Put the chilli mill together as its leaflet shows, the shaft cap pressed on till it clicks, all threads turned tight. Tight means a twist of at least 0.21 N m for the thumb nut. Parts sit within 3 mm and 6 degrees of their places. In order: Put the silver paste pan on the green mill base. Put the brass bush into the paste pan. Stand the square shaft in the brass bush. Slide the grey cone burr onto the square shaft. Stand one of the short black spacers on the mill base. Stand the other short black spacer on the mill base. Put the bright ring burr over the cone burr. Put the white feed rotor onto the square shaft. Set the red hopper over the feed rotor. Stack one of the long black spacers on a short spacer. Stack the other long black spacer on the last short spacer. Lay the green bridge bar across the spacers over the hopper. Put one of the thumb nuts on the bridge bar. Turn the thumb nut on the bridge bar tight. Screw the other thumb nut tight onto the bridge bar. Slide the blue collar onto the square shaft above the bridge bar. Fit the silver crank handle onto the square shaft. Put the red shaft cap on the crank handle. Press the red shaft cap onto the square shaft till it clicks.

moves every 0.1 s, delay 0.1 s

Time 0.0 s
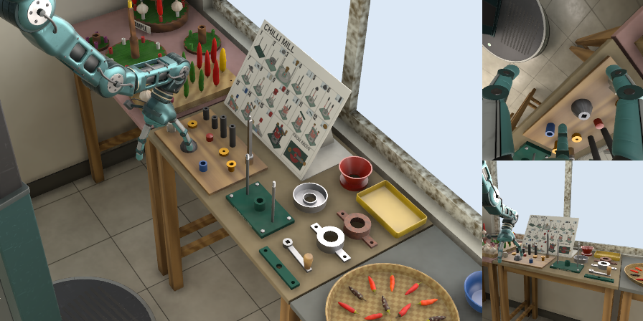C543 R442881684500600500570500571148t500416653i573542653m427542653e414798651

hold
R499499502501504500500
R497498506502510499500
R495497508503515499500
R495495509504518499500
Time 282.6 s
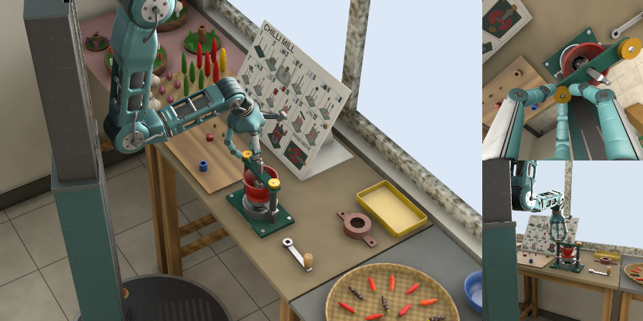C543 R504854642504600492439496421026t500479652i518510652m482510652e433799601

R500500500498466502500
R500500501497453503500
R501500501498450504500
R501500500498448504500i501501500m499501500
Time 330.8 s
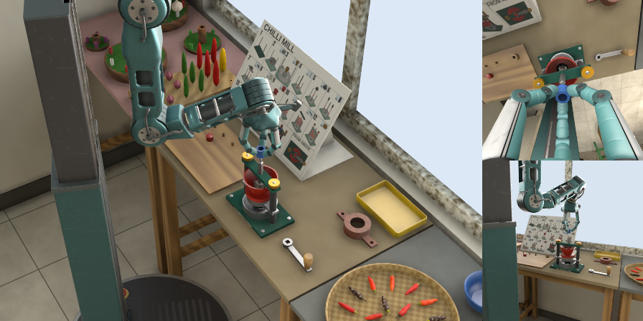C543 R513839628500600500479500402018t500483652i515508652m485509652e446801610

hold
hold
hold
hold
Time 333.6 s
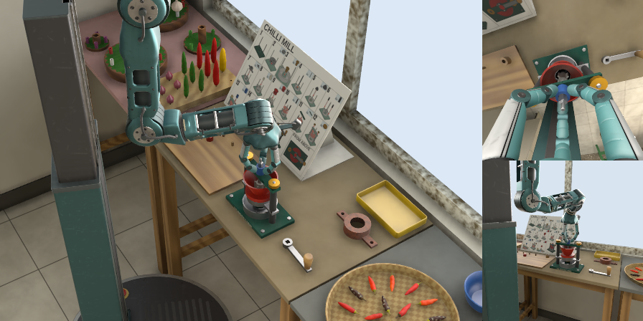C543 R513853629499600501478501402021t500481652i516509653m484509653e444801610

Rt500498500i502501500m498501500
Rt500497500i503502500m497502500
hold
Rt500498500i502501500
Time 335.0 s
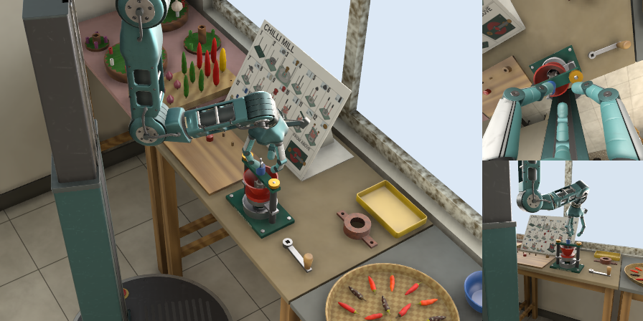C543 R518844620500600501460500408036t500474652i523513653m477513653e446801611

R525524457499518500500
R525525457499518500500
R524525457499518500500
R524524457499518499500
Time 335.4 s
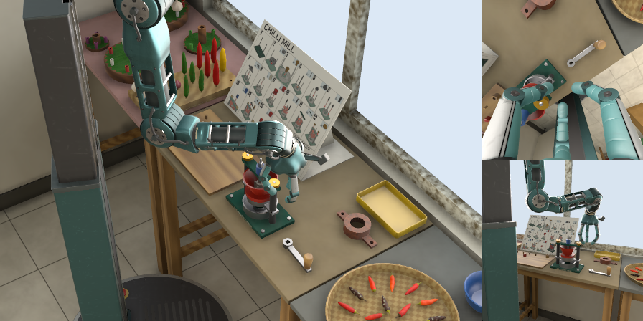C543 R528853602499600501437500422036t500474652i523513653m477513653e454801609

R524525458499518499500
R524526459499517500500
R522530463499516500500
R518533468499515499500
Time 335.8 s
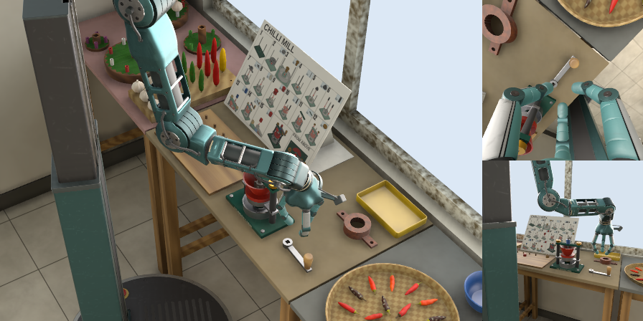C543 R538864584499600501420500440036t500474652i523513653m477513653e464800604

R511532479499512499500
R506526490499508499500
R502516498499504499500
hold
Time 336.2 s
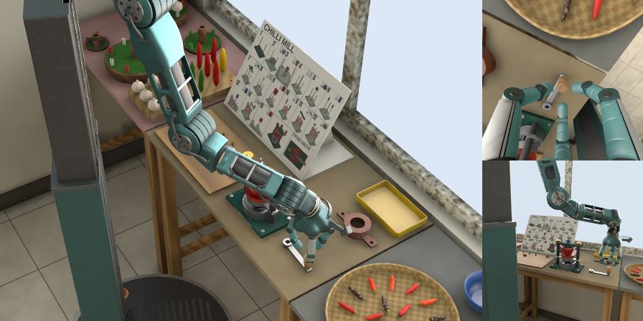C543 R542876576500600500411500454036t500474652i523513653m477513653e471798598

R499500501500500500500
hold
R500500500
R501502500
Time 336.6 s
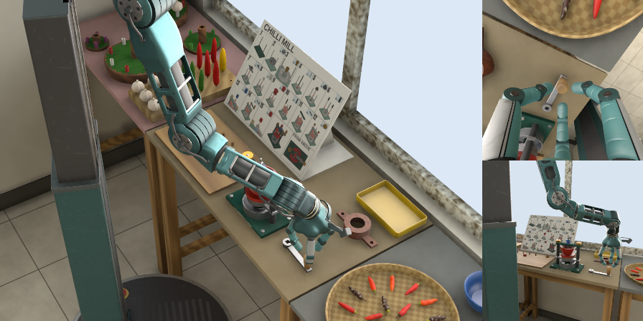C543 R542877577500600500411500454036t500474652i523513653m477513653e472798598

R500510501
R500517501t500503500i497498500m503498500
R499518501t500505500i495497500m505497500
R500513500
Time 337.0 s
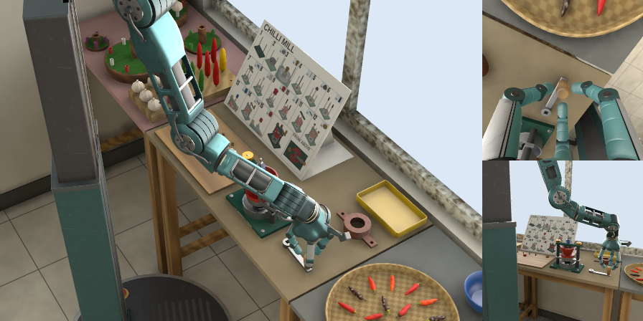C543 R542882577500600500411500454034t500475652i522512653m478513653e473797598

R500507500t500505500i495497500m505497500
Rt500505500i495497500m505497500
Rt500505500i495497500m505497500
Rt500501500i498499499m502499499
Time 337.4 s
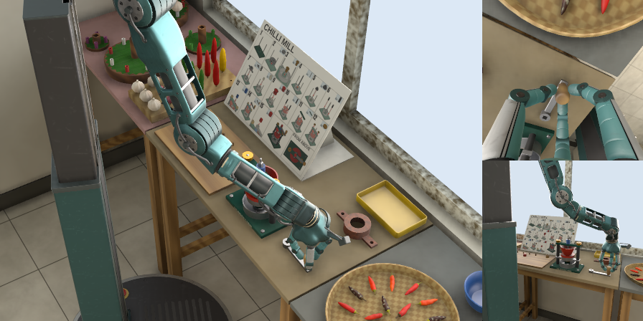C543 R542884577500600500411500454022t500481653i517510653m483510653e475797597

Rt500510495i487492492m514492492
Rt500519489i475486483m525485483
Rt500526484i468481475m532481475
hold
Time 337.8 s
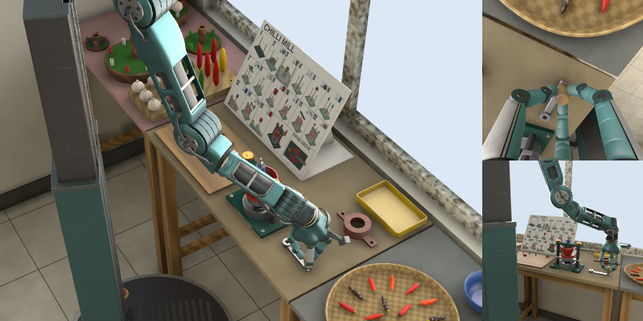C543 R542884577500600500411500454018t500483652i515509652m485509652e475797597

Rt500524486i470482477
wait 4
R501500500
hold
hold
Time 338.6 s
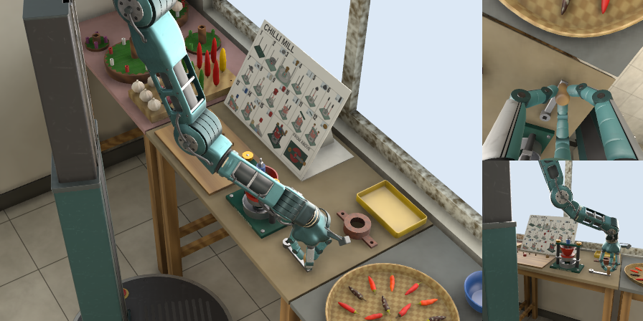C543 R543884577500600500411500454017t500483651i514508652m485509652e475797597

hold
R500482501500497500500
R500464501500495500500
R499452502500493500500
R497449505500492500500
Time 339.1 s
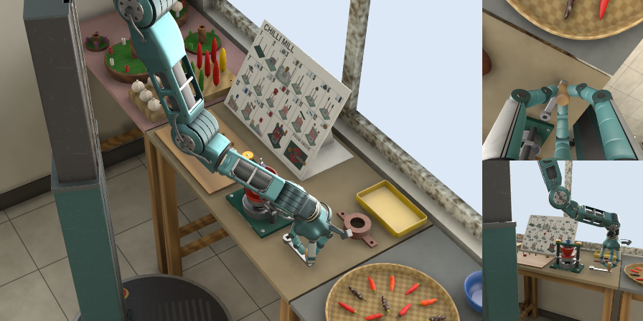C543 R543877577500600500413500451017t500483651i514508652m485509652e472798598

R497447510500491500500
R497448513500491501500
R496451519500491501500
R494454525500490501500
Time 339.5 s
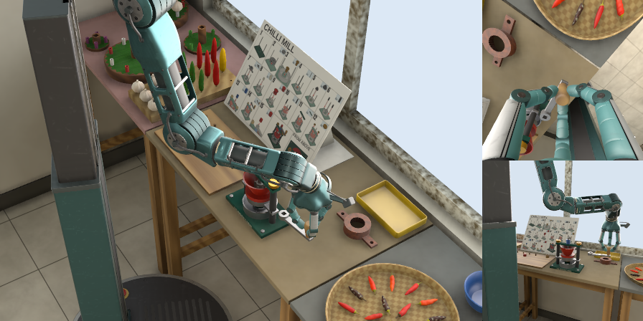C543 R541855581500600499420500440017t500483651i514508652m485509652e468799601

R491461533501490500500
R490467539501491500500
R489473544500491501500
R488477546500492501500
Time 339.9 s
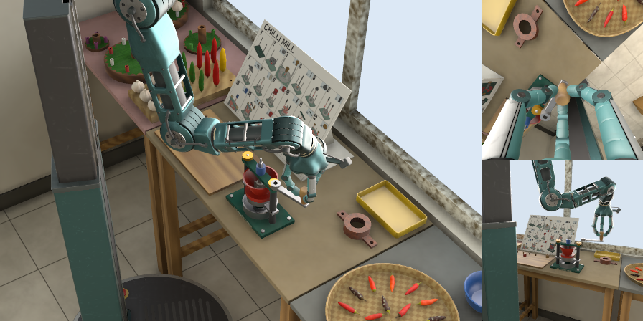C543 R538838594501600499429500430017t500483651i514508652m485509652e466800604

R488484544501492501500
R490490539501493500500
R494501526501495500500
R497509512
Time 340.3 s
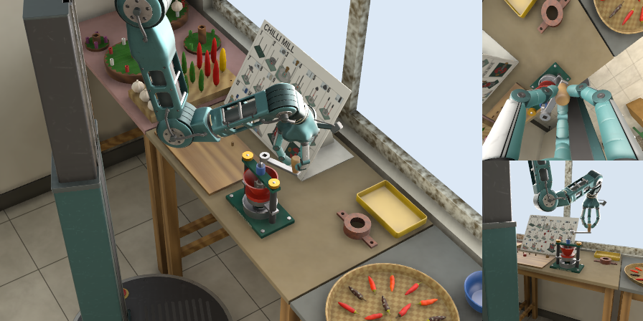C543 R533831612500600499437499422017t500483651i514508652m485509652e462801608

R499508503
hold
hold
hold
